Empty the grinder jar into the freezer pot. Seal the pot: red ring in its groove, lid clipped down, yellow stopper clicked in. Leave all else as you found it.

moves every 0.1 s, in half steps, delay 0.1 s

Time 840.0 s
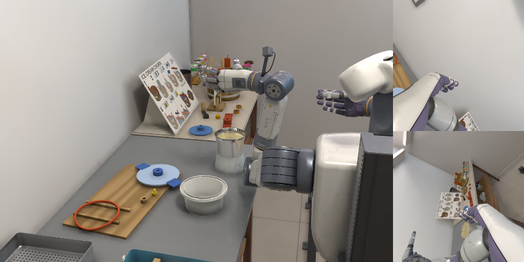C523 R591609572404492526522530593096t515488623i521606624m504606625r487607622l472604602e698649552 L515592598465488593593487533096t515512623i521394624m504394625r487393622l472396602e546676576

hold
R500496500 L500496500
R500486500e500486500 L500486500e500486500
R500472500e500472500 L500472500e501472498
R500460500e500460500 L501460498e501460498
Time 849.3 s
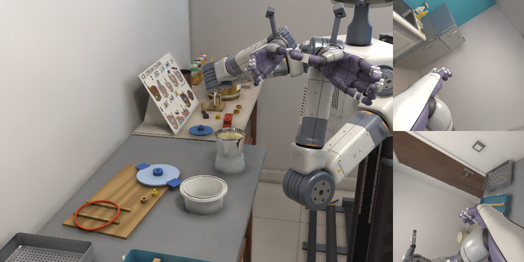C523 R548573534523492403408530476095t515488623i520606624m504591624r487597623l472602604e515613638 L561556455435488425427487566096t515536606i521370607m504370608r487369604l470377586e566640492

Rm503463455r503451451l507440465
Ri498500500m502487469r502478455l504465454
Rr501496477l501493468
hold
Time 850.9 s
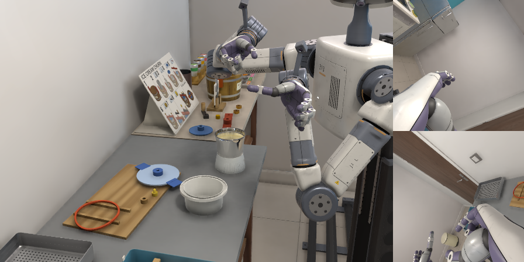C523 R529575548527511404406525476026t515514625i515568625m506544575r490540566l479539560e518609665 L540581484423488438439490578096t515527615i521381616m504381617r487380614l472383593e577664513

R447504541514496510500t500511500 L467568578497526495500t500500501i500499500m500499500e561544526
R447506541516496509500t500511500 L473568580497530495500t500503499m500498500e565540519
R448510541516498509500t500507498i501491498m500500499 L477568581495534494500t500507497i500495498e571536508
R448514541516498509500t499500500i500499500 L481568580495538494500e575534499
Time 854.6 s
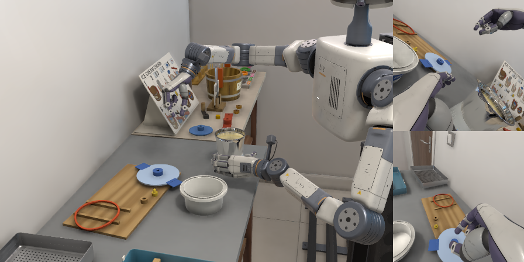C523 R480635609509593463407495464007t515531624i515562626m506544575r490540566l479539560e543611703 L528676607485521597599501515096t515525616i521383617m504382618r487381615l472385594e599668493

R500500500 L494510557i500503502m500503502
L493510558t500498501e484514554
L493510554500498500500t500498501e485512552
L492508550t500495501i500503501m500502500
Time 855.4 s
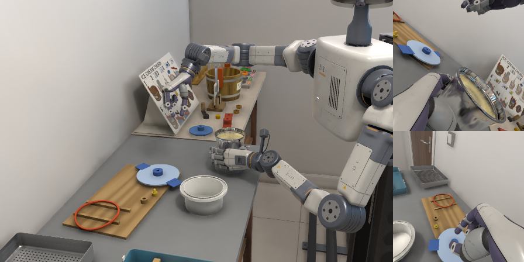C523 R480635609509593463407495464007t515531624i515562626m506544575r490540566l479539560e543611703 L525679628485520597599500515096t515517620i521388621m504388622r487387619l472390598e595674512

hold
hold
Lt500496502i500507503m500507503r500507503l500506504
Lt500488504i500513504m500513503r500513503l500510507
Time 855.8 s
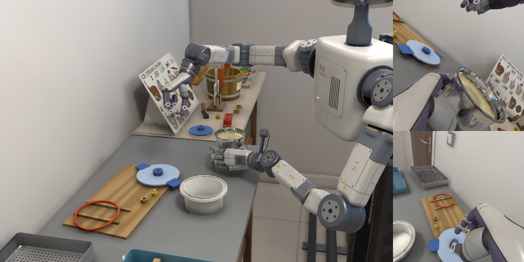C523 R480635609509593463407495464007t515531624i515562626m506544575r490540566l479539560e543611703 L525679628485521597599500515096t515518620i521388621m504388622r487387619l472390598e594674512

Lt500488504i500511504m500512502r500513502l500509506
Lt500495502i500507502m500510501r500512500l500507504
L500500500t500506498m500513501r500507500l500505503
Li500502501m500512501r500499500l500509504
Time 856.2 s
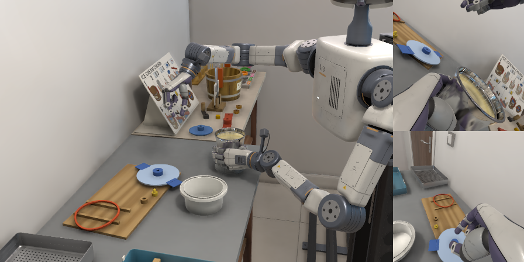C523 R480635609509593463407495464007t515531624i515562626m506544575r490540566l479539560e543611703 L525679628485521597599500515096t515511623i521399625m504401625r488400621l472400605e595674512

Lt500501500i500502501m500502500r500502501l501500500
Lt500479505i500510502r500503501l501500500
Lt501459505i500520502m500503499r500505501
Lt502448501i500526501m500510499r500506501l499501501
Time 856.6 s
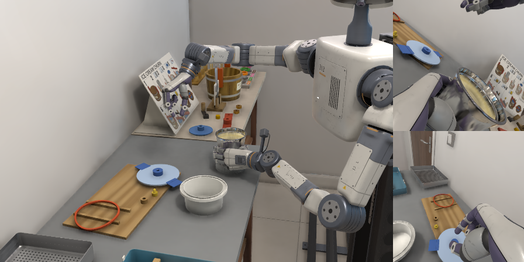C523 R480635609509593463407495464007t515531624i515562626m506544575r490540566l479539560e543611703 L525679628485521597599500515093t515513622i521402626m504406626r488402622l473403606e595674512

L498496499t502453500m500512499r500508501l499502501
L498480499t502456500l499503501
L496462493i500525501
L491448468498496501500l500504502
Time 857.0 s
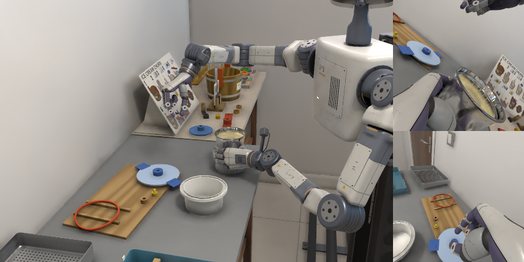C523 R480635609509593463407495464007t515531624i515562626m506544575r490540566l479539560e543611703 L525679627485521597599500516088t515508623i520404626m504406625r487402622l472403606e594674512

L484448435495492503500e477468441
L476456410493488504500e488464426
L471466398493488504500e500466423
L470474395492486506500t500456500m501512499l500502501e509468426
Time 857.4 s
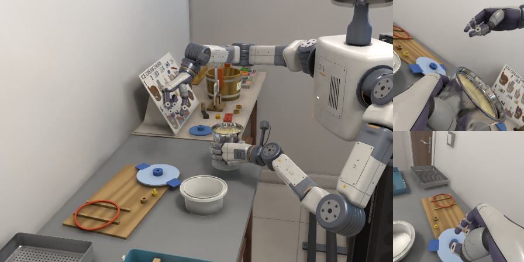C523 R480635609509593463407495464007t515531624i515562626m506544575r490540566l479539560e543610703 L521668613478525594597502522088t516508623i520404626m504407626r487402622l472404607e590668501

L471476398490484505500e513470433
L471480400488480507500e520472439
L472484402488478507500e521474448
L474488403487476509500e526478453
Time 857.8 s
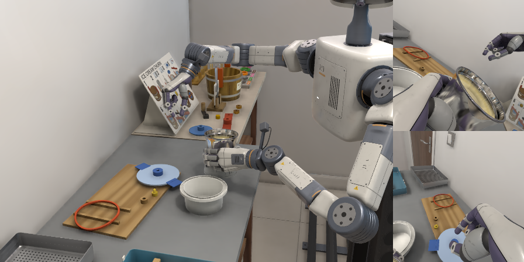C523 R480635609509593463407495464007t515531624i515562626m506544575r490540566l479539560e543611703 L514665592466530589594508534088t515508623i520404626m504407626r487402622l472403606e593662487

L476492403485476508500e526482460
L475494407485474508500e527486466
L474494409485474508500e525486472
L475496407483472508500e524486474
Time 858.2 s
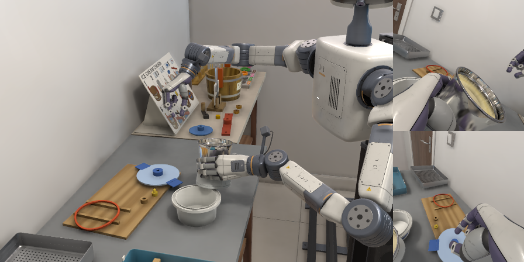C523 R480635609509593463407495464007t515531624i515562626m506544575r490540566l479539560e543611703 L508664571448536578586518549088t515508623i520404626m504407626r487402622l472403606e599658478

L477496408483472508500t502453500i500526500m500516498r501505500e521488477
L475496407483472508500t502448500i500530498m500518498e521488479
L474496409485474508500e518488480
L476496412485474508500e515488484
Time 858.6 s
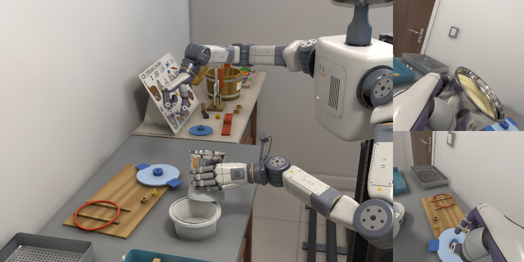C523 R480635609509593463407495464007t515531624i515562626m506544575r490540566l479539560e543611703 L503663551433541561573529561087t515508623i520405625m503407625r487402622l472403606e604655473

L478496419485476508500e510490486
L484496435488480505500
L488496455491486504500
L494496477
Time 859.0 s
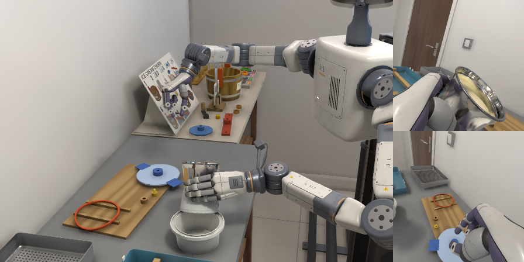C523 R480635609509593463407495464007t515531624i515562626m506544575r490540566l479539560e543611703 L498663535422543546562538569087t515508624i520405625m503407625r487402621l472403606e607653470

hold
L502498501500498500500
L502498501
hold
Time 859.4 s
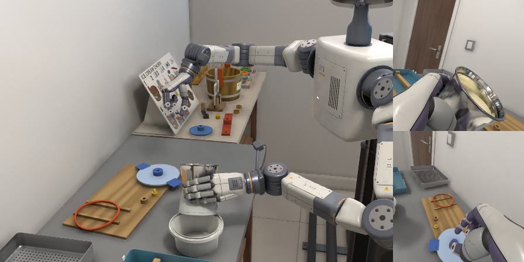C523 R480635609509593463407495464007t515531624i515562626m506544575r490540566l479539560e543611703 L497663533421543544560539570087t515508624i520405625m503406625r487402621l472403606e607653470

hold
hold
hold
hold
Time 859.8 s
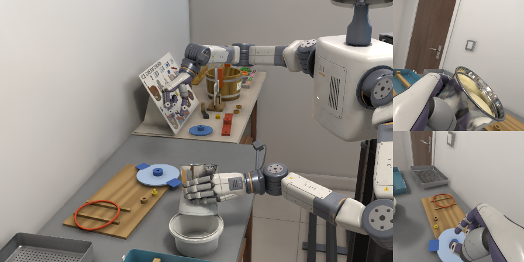C523 R480635609509593463407495464007t515531624i515562626m506544575r490540566l479539560e543611703 L497663533421543544560539570087t515508624i520405625m503406625r487402621l472403606e607654470

hold
hold
R504504485503496503500t500497500i500504500 L502484501
R509512467506490508500t500490500i500510500 L501470502
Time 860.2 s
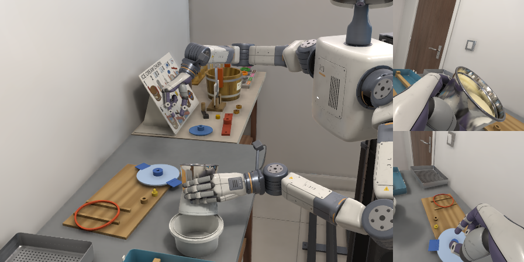C523 R480635609509593464407495464007t515531624i515562626m506544575r490540566l479539560e543611703 L497663533421543544560539570087t515508624i520405625m503406625r487402621l472403606e607654470

R514518446511482514500 L502456501t502448499r500507501l501503501
R518524432514476515500 L504452499e489478486
R521528421516472517500 L511450484502500501500e498472479
R520530416515472519500 L517454470504498499500l500499500e513470470
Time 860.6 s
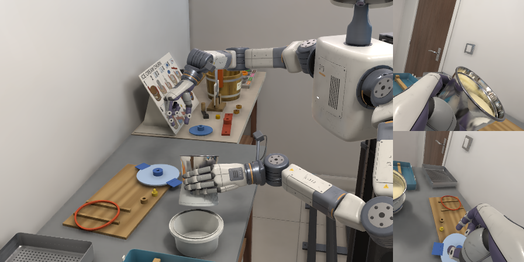C523 R483640597505596473414491450021t515522624i515572626m506544575r490540566l479539560e538613697 L498655534421543544560539570087t516508624i519405625m503407625r487402622l472404607e606651469

R521532412517472520500 L522458454506498500500l501510503e527466466
R521530412517472520500 L526464447508498500500l500499500e538460463
R524534411516472517500 L527468443509496498500l501509503e542458462
R525538407516472517500 L527468443509496498500e544458465
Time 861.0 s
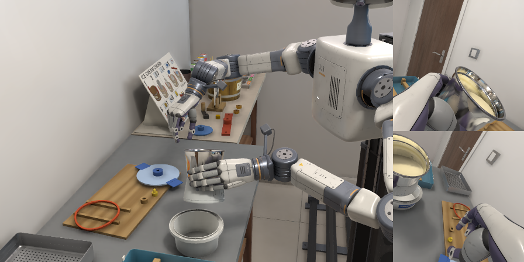C523 R486647579496599485427487432022t515521624i515572626m506544575r490540566l479539560e529617684 L502647524420541545559535573087t516508624i519405625m503407625r487402622l472403606e611644462

R524542403515472519500 L525466443508496500500l501503501e543454467
R525544401515472519500 L526468441508496500500l501505502e547450468
R524544403514476517500 L525468443508498500500e548448470
R526546403514476517500 L527468443508498500500l501504501e547444474
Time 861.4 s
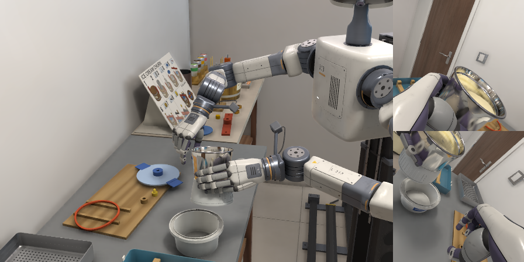C523 R491656559486599494444487418022t515521624i515572626m506544575r490540566l479539560e521621667 L507641512419538545557530577087t519508624i519405625m503407626r487403622l472406608e620635455

R525548405514478515500 L527468443511496499500e549440475
R525548407513478514500 L527468443511496499500e548438479
R520542416511480514500 L524468447508496500500e545440482
R518534432509484511500e497498432 L522474452506498500500
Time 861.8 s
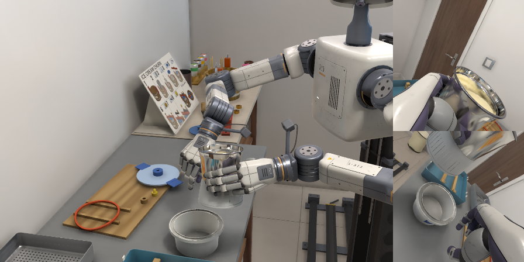C523 R496666540476597501460491409022t515521624i515572626m506544575r490540566l479539560e518625647 L512635500418535546555524580087t519508624i519405625m503407626r487403622l472406607e630623450

R513524450506488508500e494480450 L516476465504498499500
R509516467503492505500e495482465 L513484477
R504508485 L507490490502498501500
hold
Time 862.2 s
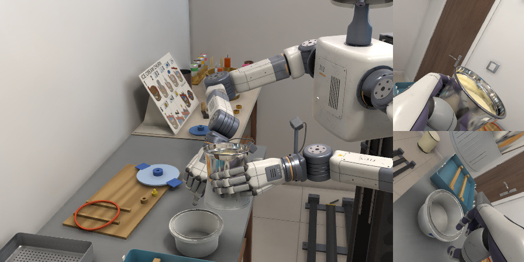C523 R498670530471596503467493406022t515521624i515572626m506544575r490540566l479539560e517623635 L515631493418534546554522581087t519508624i519405625m503407626r487403622l472406607e637614448

R502500501499500502500
hold
R502500501500500500500
L502498499
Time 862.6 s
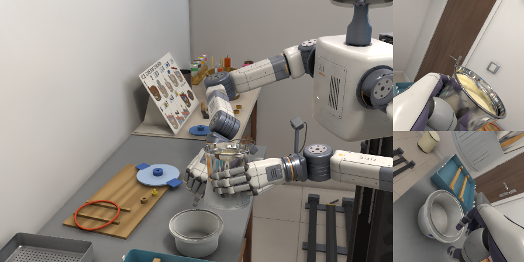C523 R498671530470595503467493406022t515521624i515572626m506544575r490540566l479539560e517623635 L515631493417534545554522582087t519508624i519405625m503407626r487403622l472406607e637613448

hold
hold
hold
hold
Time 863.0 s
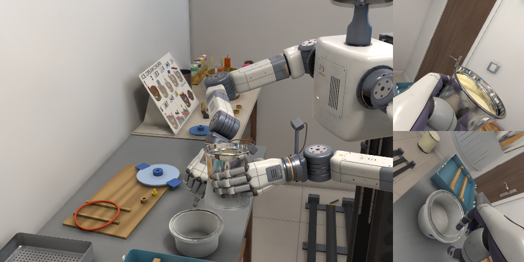C523 R498671530471596503467493406022t515521624i515572626m506544575r490540566l479539560e517623635 L515631493417534545554522582087t519508624i519405625m503407626r487403622l472406607e637613448

hold
hold
hold
hold
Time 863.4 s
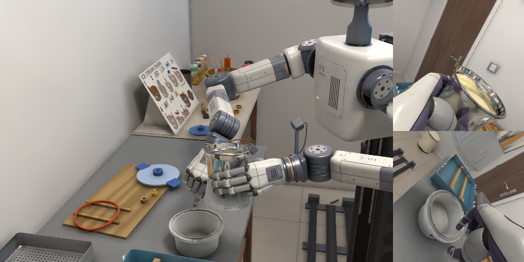C523 R498671530471596503467493406022t515521624i515572626m506544575r490540566l479539560e517623635 L515631493417534545554522582087t519508624i519405625m503407626r487403622l472406607e637613448

R504514499
R509530496
R512538495
R507534496
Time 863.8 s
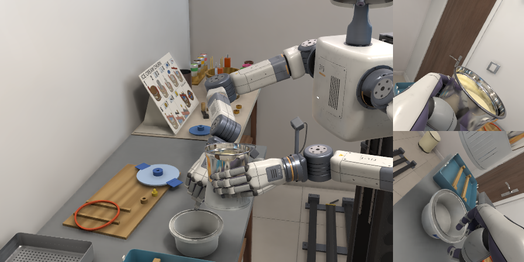C523 R499675529471596503467493406022t515521624i515572626m506544575r490540566l479539560e518624634 L515631493417534545554522582087t519508624i519405625m503407626r487403622l472406607e637613448

R504528499
R502524501
hold
R502504501
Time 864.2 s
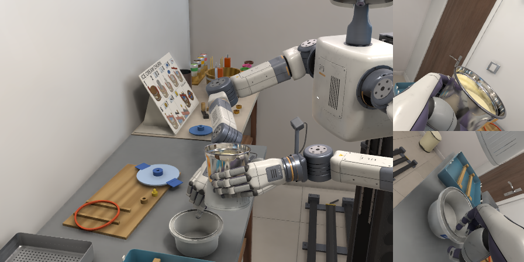C523 R500680529471596503467493406022t515521624i515572626m506544575r490540566l479539560e519628633 L515631493417534545554522582087t519508624i519405625m503407626r487403622l472406607e637613448

hold
hold
hold
hold
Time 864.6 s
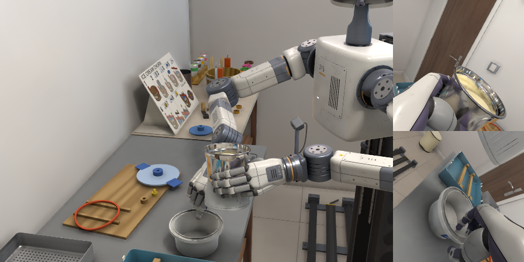C523 R500681529471596503467493406022t515521624i515572626m506544575r490540566l479539560e519628633 L515631493417534545554522582087t519508624i519405625m503407626r487403622l472406607e637613448

Rt500505500i500495500
hold
Rt500505500i500494500
Rt500504500i500494500
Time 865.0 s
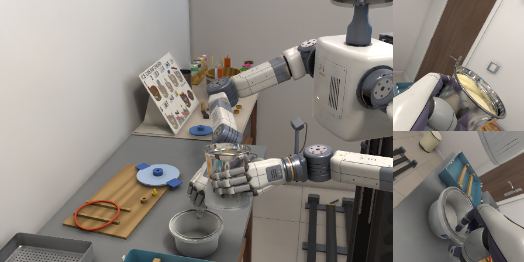C523 R500681529471596503467493406015t515526624i515568626m506544575r490540566l479539560e519628633 L515631493417534545554522582087t519508624i519405625m503407626r487403622l472406607e637613448

Rt500504500i500494500
Rt500504500i500494500
Rt500504500i501494500
Rt500504500i501494500
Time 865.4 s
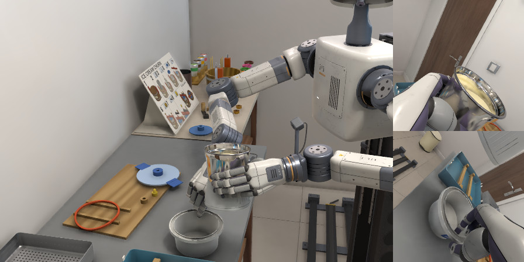C523 R500681529471596503467493406007t515530624i516561626m506544575r490540566l479539560e519628633 L515631493417534545554522582087t519508624i519405625m503407626r487403622l472406607e637613448

Rt500504500
Rt500503499i500495498m500500499
Rt500508497i501491496m500500497r500501498l500500498
Rt501513496i502487495r500500497l501500497
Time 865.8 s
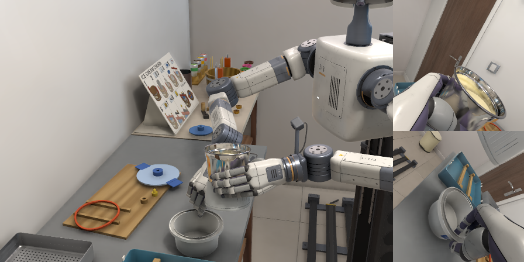C523 R500681529471596503467493406005t515531625i516558626m506544574r490540566l479539560e519628633 L515631493417534545554522582087t519508624i519405625m503407626r487403622l472406607e637613448

R501500504m500500497r500500497
R502498515m500500497r500500497l501501497
R504498530m500500497r500500497
R504498549m500500497r500500497l500500498
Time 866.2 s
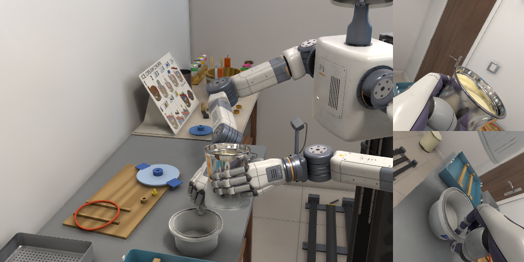C523 R500681531471596503467493406003t515532624i516557625m506544570r490540562l479540556e519628634 L515631493417534545554522582087t519508624i519405625m503407626r487403622l472406607e637613448

R507500560m500500497r500500497l500500498 L501496502
R509500569
R509500569m500500497r500501498l500501498
R508498571
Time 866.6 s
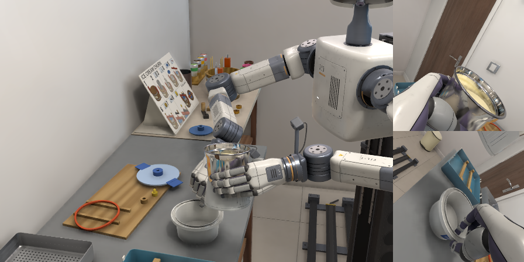C523 R501681544471596503467493406003t515532624i516557625m507544567r490540559l479540553e519628646 L515631493417534545554522582087t519508624i519405625m503407626r487403622l472406608e637613448

R508498571m500500497r500501498l500501498
R508500573
R508500571
R508500571t502512496m500501499r500502499
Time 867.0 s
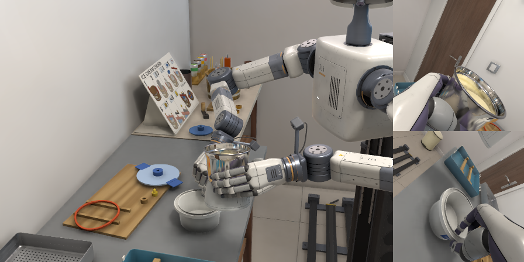C523 R503681558470596503467493406003t515532624i516557625m507544564r490541557l478541551e521626661 L515631493417534545554522582087t519508624i519405625m503407626r487403622l472406607e637613448

R508500571
R507500569
R507498560
R507498548
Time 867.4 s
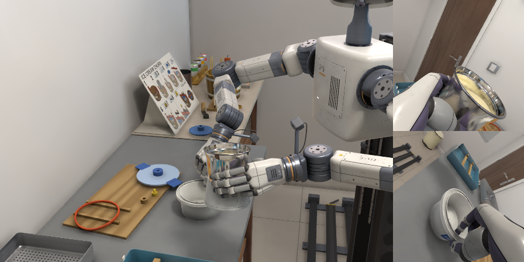C523 R504681573470595503467492406004t516533624i516557625m507545563r490543556l478541551e526624675 L515631493417534545554522582087t519508624i519405625m503407626r487403622l472406607e637613448

R505500533
R503500518
hold
hold
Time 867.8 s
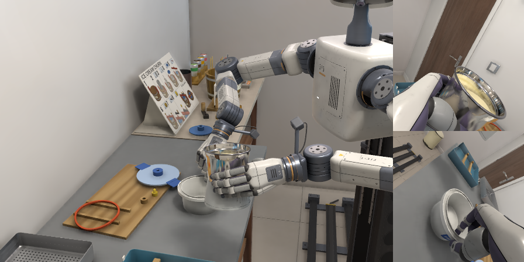C523 R505681579471596503467493406004t516533624i516557625m507545563r490543556l478541551e529622682 L515631493417534545554522582087t519508624i519405625m503407626r487403622l472406607e637613448

hold
R500498500t500506498i501493498 L498500506
Rt499500500i500499500 L495504511498502499500
R500496500t500498500i500502500 L491510516
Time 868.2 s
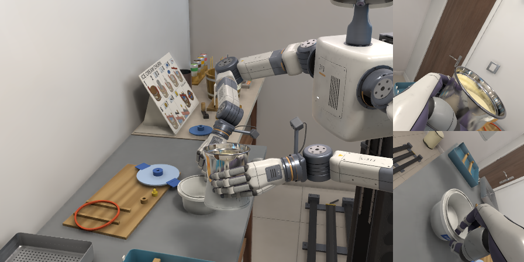C523 R505681579471596503467493406004t516532624i516558626m507545563r490543556l478541551e529622682 L515632494418534545554522581087t519508624i519405625m503407626r487403622l472406607e637614448

Rt500496500i499504500 L490512520496502501500
R502496501t500491500i499512499m500500502r500499502l500499501 L488516528
R502494501m500498507r500497503l501497503 L485520531496500501500
R502480501t500497500i500507500m500499504r500498506l501498505 L482522534496502499500
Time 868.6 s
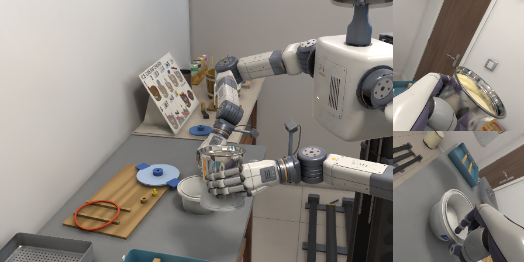C523 R505680579471596503467493406015t516525624i515566625m507545564r490542557l478541552e529622682 L512635498418535545555524580087t519508624i519405625m503407626r487403622l472406607e633619449

R499462502t499501500i500501500m500498505r500499504 L481522536494502500500
R495440503498502499500t499501500m500498504r500500503l500500502 L481520536
R488426507497504497500r500500502l500500502 L484522535496502501500
R476412512495508494500m500500502 L482522534496502501500
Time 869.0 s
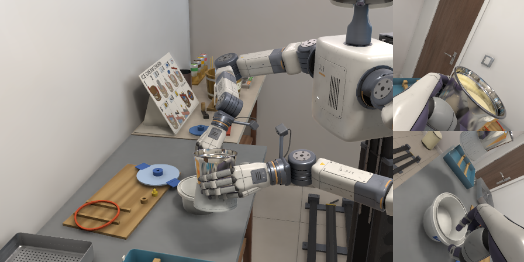C523 R504671579471596502466492406017t515524624i515569625m507542571r491540562l479539556e528618683 L508640505418536545555527579087t519508624i519405625m503407626r487403622l472406608e626629452

R464406517492514491500m500501502r500500502l500500502 L481522536494502498500
R457404521491516489500r500500502 L481522536494502498500e468530518
R454406522491516489500l500500502 L482522534496502501500e470528518
R454404522491516489500m499501501r499500502 L482522534496502501500e471530521
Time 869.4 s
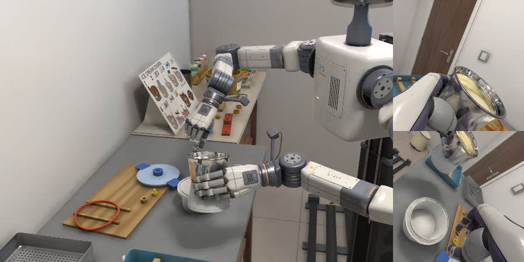C523 R497652582477597499457489410017t515524624i515569625m507543573r491540565l478539558e528609686 L504646513419538545557529577087t519508624i519405625m503407626r487403622l472406608e620637456

R457404521490516491500 L481522536496502501500e471530523
R457404521490516491500r500500501 L482520534496502501500e472528523
R456408523491518489500 L484522535496502501500e474528524
R459422528489522486500 L486522533494502500500e477526522
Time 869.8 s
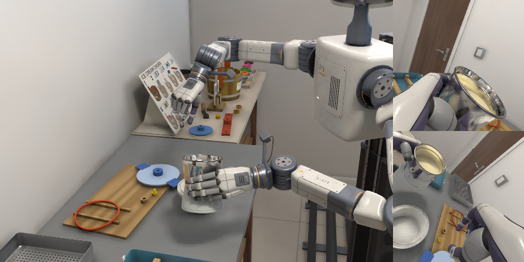C523 R487632586484599495446487417017t515524624i515569625m506543574r490540566l478539560e529600688 L499651520420539545558532575087t519508624i519405625m503407626r487403622l472406608e614643461

R465442534486524485500 L489524532e479524523
R474472540484526485500 L491522531494502500500e482520520
R481494542484528483500 L494522529e486518519
R490514543484528483500 L496520528494502500500e489518518
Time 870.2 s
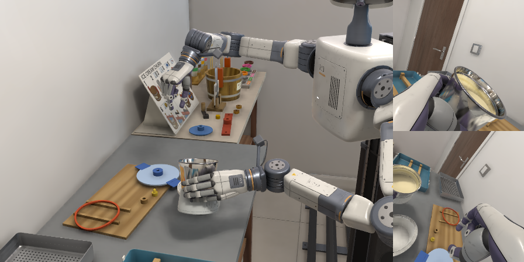C523 R481622593494599487431486429017t515524624i515569625m506543574r490540566l478539560e531597691 L497657526420541544558535573087t519508624i519405625m503407626r487403622l472406608e609649466

R493524544484528483500 L499522525e491516518
R497534545484528483500 L500520523496502501500
R498536543482528482500 L500514521496502501500
R498538543484528483500 L499512516496502499500
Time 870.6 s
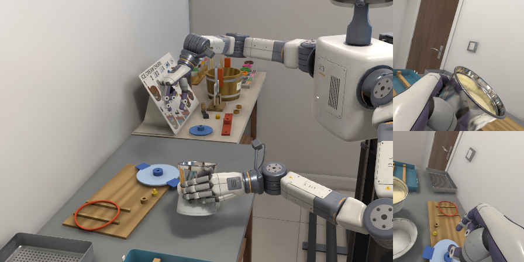C523 R480628601503597476416489446017t515524624i515569625m506543574r490540566l478539560e536599698 L496662531421542544559538571087t519508624i519405625m503407626r487403622l472406608e607652469

R498536541484528483500 L501508511
R501528534487522486500
R501520525490516491500 L502498501
R500510513
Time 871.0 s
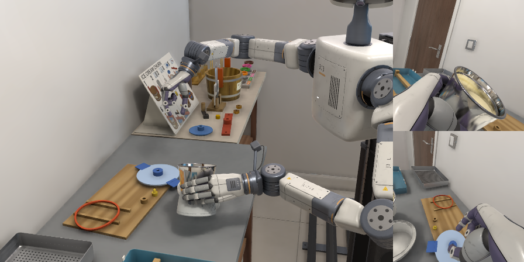C523 R479634609508593465407494463017t515524624i515569625m506543574r490540566l478539560e543602704 L496664533421543544560538570087t519508624i519405625m503407626r487403622l472406608e607654471

hold
R502498501500500500500
hold
R502498501 L502496501
